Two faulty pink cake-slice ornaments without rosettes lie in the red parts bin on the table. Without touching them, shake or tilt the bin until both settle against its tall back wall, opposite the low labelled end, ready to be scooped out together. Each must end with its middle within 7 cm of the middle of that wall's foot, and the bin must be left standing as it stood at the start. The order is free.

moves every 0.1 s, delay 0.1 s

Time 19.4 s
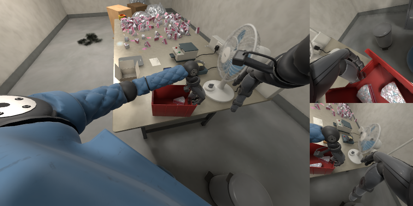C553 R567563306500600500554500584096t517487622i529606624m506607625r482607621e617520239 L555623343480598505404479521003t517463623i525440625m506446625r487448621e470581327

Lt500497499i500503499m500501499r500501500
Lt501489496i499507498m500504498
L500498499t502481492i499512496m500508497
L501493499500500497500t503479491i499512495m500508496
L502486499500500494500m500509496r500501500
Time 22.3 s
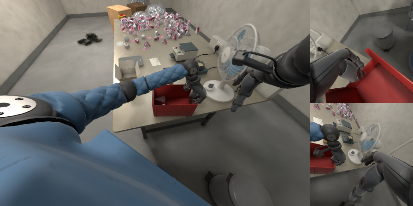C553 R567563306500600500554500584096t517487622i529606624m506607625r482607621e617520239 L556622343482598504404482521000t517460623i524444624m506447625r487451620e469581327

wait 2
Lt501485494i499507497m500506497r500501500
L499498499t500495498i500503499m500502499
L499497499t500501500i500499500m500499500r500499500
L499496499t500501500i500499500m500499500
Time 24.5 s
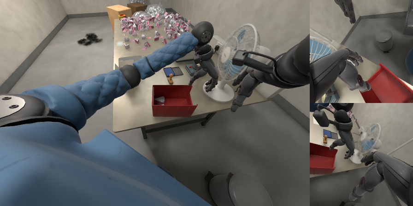C553 R567563306500600500554500584096t517487622i529606624m506607625r482607621e617520239 L555588343480598505404479521070t517496624i528410625m506410625r484410621e474567333

hold
hold
hold
hold
hold
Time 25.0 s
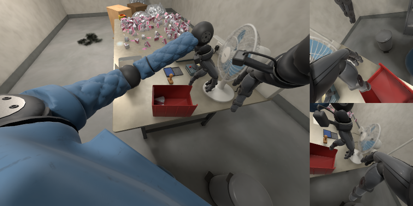C553 R567563306500600500554500584096t517487622i529606624m506607625r482607621e617520239 L555589343480598505404479521070t517496624i528410625m506410625r484410621e475567333

done
